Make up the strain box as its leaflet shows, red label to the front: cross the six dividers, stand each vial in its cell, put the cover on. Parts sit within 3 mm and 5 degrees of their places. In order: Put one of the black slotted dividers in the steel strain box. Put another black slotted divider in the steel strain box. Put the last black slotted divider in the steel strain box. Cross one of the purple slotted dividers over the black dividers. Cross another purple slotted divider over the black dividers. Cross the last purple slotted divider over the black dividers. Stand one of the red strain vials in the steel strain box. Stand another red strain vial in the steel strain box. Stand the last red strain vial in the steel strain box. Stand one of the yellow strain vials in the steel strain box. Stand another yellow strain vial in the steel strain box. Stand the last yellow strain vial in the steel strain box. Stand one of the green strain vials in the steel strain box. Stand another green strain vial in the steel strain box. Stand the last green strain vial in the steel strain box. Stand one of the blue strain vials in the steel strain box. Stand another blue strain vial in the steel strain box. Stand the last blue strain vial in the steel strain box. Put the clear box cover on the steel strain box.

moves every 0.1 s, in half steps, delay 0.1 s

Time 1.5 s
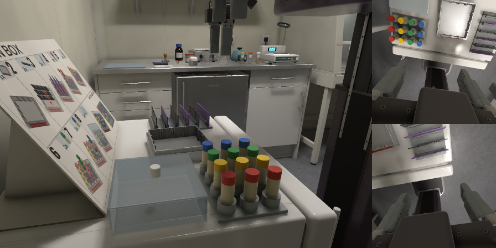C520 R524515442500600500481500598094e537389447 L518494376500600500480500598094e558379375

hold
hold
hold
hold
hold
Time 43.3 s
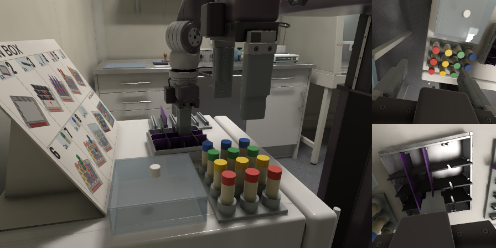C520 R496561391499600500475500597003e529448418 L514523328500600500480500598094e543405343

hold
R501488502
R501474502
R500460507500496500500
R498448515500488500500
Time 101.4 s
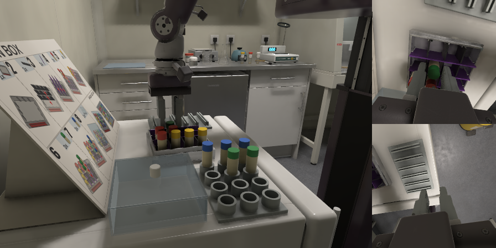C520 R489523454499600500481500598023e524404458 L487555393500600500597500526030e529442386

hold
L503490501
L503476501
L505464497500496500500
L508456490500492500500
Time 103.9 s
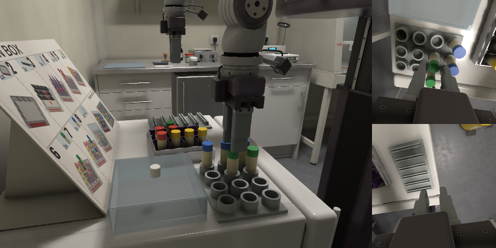C520 R489522454499600500481500598023e524404458 L519550351499600500480500598030e537426356

L503520501498500501500
L503514501
hold
L500500500500500500486
hold
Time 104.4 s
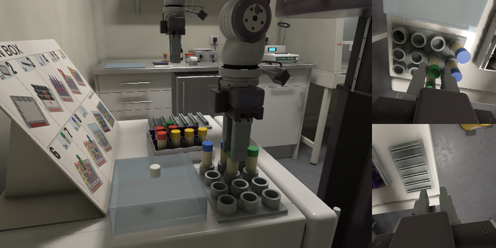C520 R489522454499600500481500598023e524404458 L519553351499600499480500598028e536429356

hold
hold
L501490502
L501474502
L503448501
L503422501
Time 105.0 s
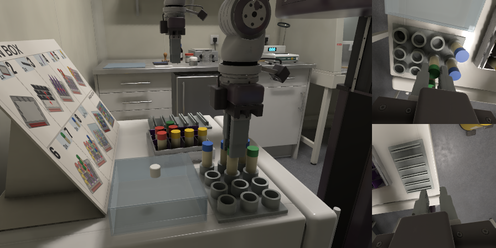C520 R489523454499600500481500598023e524404458 L519550351499600499480500598020e537424356

L496418509
L484436528
L470462555499498498500
L455486581499496498500
L443498603502496499500
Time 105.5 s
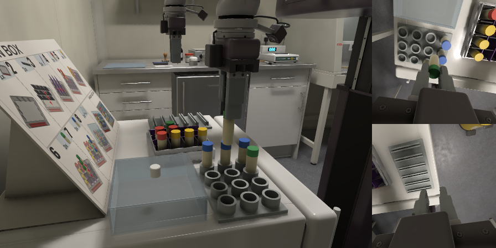C520 R489522454499600500481500598023e524404458 L516535357499600499479501598020e540413362

L437502616503496501500
L438502617501496502500
L439502612501496502500
L449502594504496502500
L465502566
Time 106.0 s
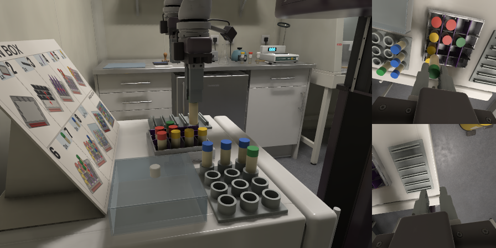C520 R489523454499600500481500598023e524404458 L498535388500600498475502597020e534419385

L482502536
L494504513
L501504502
L502502499
hold
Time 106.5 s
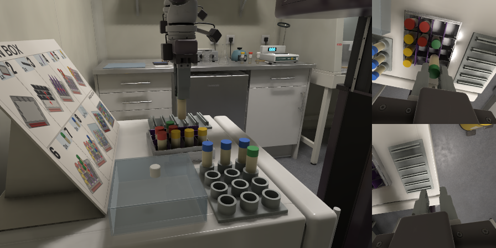C520 R489523454499600500481500598023e524404458 L495536395499600500474500597020e534422388

L502498499
hold
hold
hold
L503498498
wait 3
L502516499498500501500
L503536498
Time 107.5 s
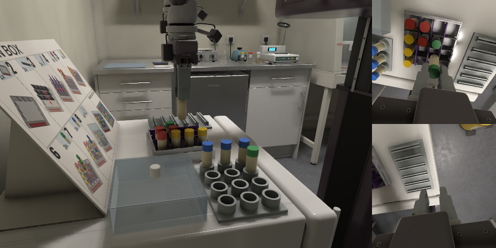C520 R489523454499600500481500598023e524404458 L495537395499600500474500597020e533423388

L503552498
L502558499
L503554498
L503544498
L502528499
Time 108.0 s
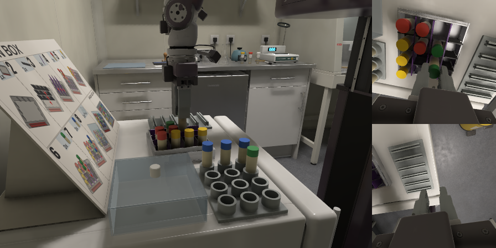C520 R489523454499600500481500598023e524404458 L495551394500600499474501597020e531435388

L502516499
L503508501
L503504501
hold
hold
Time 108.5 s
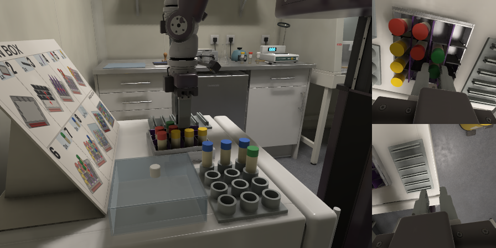C520 R489522454499600500481500598023e524404458 L495554395499600499474501597020e531438389

L502500499500500500510
hold
hold
hold
L502490499
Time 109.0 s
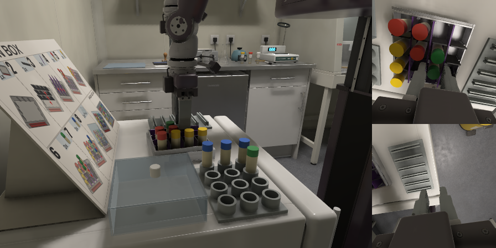C520 R489523454499600500481500598023e524404458 L495555394499600499474501597030e531438389

L502474499
L506460494
L512456488
L525466471
L544484445502502499500
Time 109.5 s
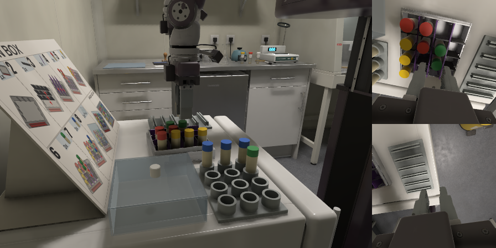C520 R489523454499600500481500598023e524404458 L497546392499600499474501597030e532429387

L563494422502504499500
L575498408
L581498399499504498500
L583500398499504498500
L579500403499504498500
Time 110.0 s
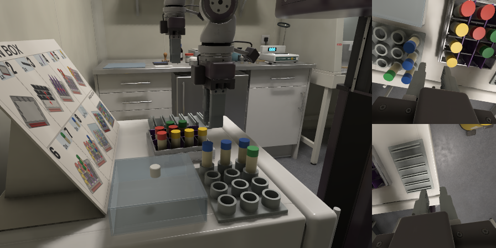C520 R489522454499600500481500598023e524404458 L516546367499600500477500597030e536422369

L569500414499504498500
L552504436
L533512461
L515514482
hold
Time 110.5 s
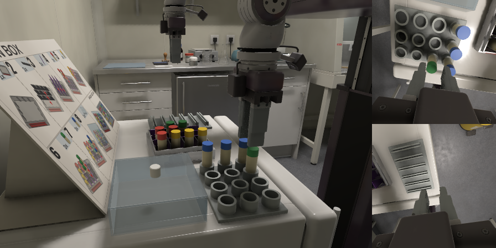C520 R489522454499600500481500598023e524404458 L528548353500600500479500598030e539422357

hold
hold
hold
hold
hold
L500500500
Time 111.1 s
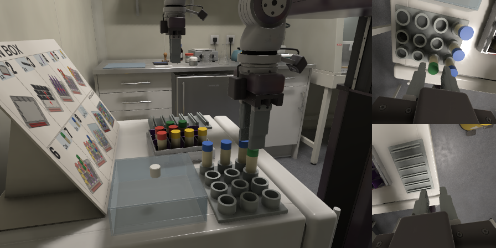C520 R489522454499600500481500598023e524404458 L527548352500600499479501598030e539423356

hold
L501498502
hold
hold
L502510499501502502500
L502520499
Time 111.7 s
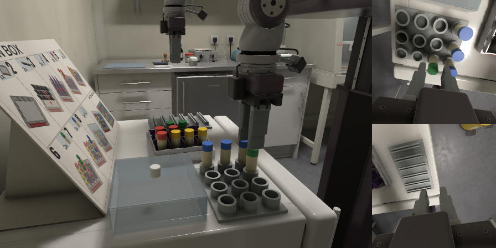C520 R489522454499600500481500598023e524404458 L527549352499600499480500598030e539424356

L503522501
L503518501
L503510501
L503504501500500500486
hold
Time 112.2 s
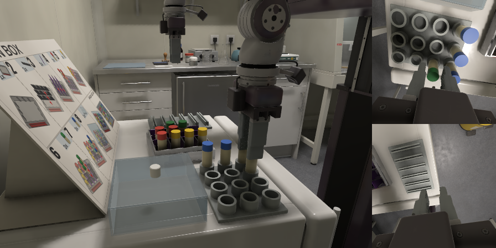C520 R489522454499600500481500598023e524404458 L527553352499600500480500598030e537428355

hold
hold
L502496499
L502482499
L500462500
L500434500
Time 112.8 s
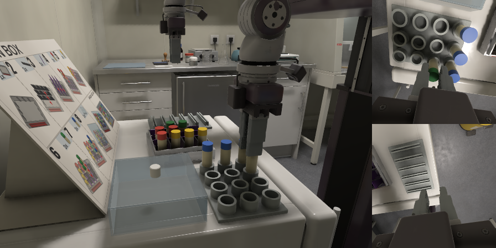C520 R489523454499600500481500598023e524404458 L527550352499600500480500598020e538424355

L499418503500502500500
L487424513500508500500
L469446526500514500500
L444472546500524500500
L421492562500534500500
